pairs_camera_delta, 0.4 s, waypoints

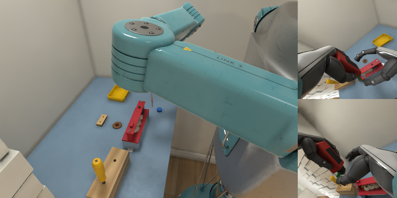R 17 -66 678, -33 64 -69, -94 -25 22, 70, tips 15 4 125, 24 89 126, 6 89 126. L 5 -83 630, 0 77 64, 99 7 -9, 36, tips 16 -18 124, 24 -69 126, 6 -68 125. Base. Camera 657, 0 -77 -63

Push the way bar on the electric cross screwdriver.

R: position x=-2 y=+11 z=-14 rotation rx=-0.4 ry=+0.3 rz=-0.2 grip=-1 thumb thumb_x=+0 thumb_y=+0 thumb_z=+0 index index_x=+0 index_y=+0 index_z=+0 middle middle_x=+0 middle_y=+0 middle_z=+0 | L: position x=+0 y=-1 z=-1 grip=-15 thumb thumb_x=+3 thumb_y=-32 thumb_z=-9 index index_x=-3 index_y=+20 index_z=-6 middle middle_x=-1 middle_y=+19 middle_z=-8 | base forward=+0 left=+0 turn_left=+0.0
